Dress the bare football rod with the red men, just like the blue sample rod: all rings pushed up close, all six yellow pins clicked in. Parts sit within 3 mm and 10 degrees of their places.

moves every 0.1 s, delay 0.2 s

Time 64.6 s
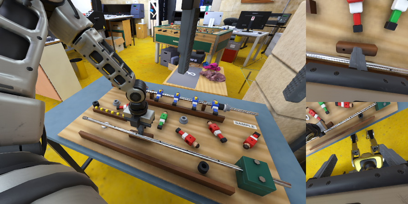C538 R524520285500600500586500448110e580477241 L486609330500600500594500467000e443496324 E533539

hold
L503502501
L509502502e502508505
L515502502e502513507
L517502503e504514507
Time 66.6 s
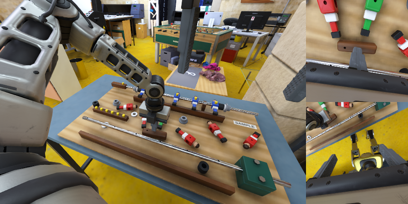C538 R524520285500600500586500448110e580477241 L501606332500600500594500467000e445505328 E533539

L493483507501502499540
L483478517505506498540
L472478528509511496511
L467482536512516493500
L465487539514520492500
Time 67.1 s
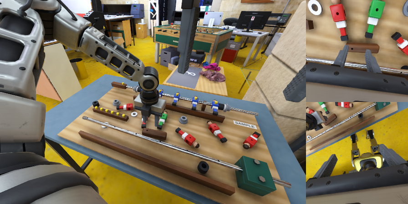C538 R524520285500600500586500448110e580477241 L495599338503600506592500461045e438503326 E533539

L464491540515521490500
L465493538514521489500
L467496535512520489500
L471498532511518489500
L472501532510518488500e475576470
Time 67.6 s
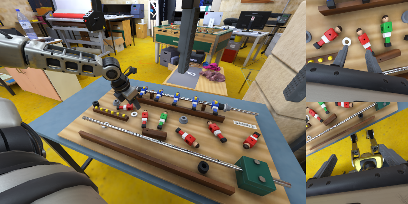C538 R524520285500600500586500448110e581477241 L475592358527593526571499429045e404516312 E533539

L469503533509520487500e489562476
L466504533508520486500e500544487
L468505532507519486500e509536498
L470507530507518486500
L473512527505515488500
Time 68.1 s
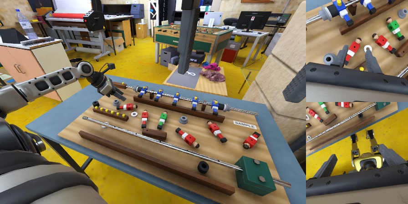C538 R524520285500600500586500448110e581477241 L458593376558577525541498409045e393550298 E533539

L475515525504512491500
L481517519503508494500
L488519511501504497500
L493514506
L497506503
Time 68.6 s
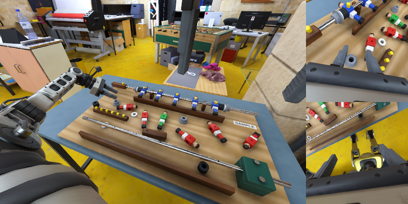C538 R524520285500600500586500448110e580477241 L445601388577563514519500402045e405563307 E533539

hold
hold
hold
hold
L499508500
L498516500
